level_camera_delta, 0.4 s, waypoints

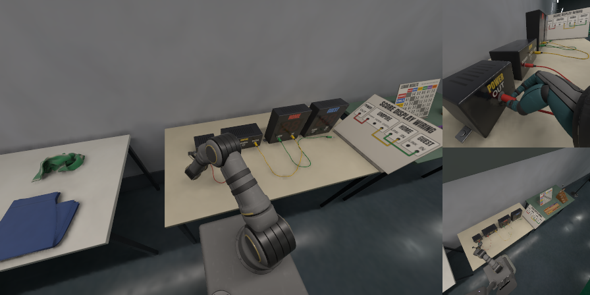R -81 709 552, -25 62 75, 95 0 32, 1, tips 13 30 104, 13 50 105, 6 37 55. Base. Head -14 49. Camera 758, 0 76 66, 100 0 0

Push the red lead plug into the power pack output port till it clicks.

R497500506500501500499t505530484i507469482m500501498 B500500500 E505499
